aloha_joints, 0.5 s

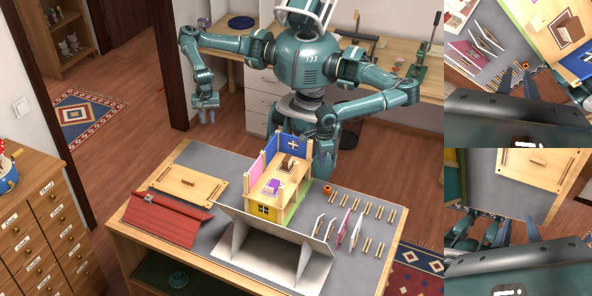R joints 121 52 -117 104 -73 84 17, 448 -260 286, 0 0 -100, 49 -87 0, 30. L joints 111 51 -110 105 -78 83 -4, 453 238 254, 0 -1 -100, -82 -58 0, 24. Torso joints 488. Base. Camera 1702 602 1419, -64 -41 -65, -49 87 -6
[1.941, 0.889, -1.926, 1.828, -1.362, 1.447, -0.069, 0.22, 2.106, 0.915, -2.040, 1.820, -1.267, 1.467, 0.295, 0.27, 0.488, 0.000, 0.000, 0.000]

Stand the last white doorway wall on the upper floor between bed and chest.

[1.887, 0.929, -1.953, 1.599, -1.388, 1.441, 0.047, 0.22, 2.106, 0.915, -2.040, 1.820, -1.267, 1.467, 0.295, 0.27, 0.488, 0.000, 0.000, 0.000]
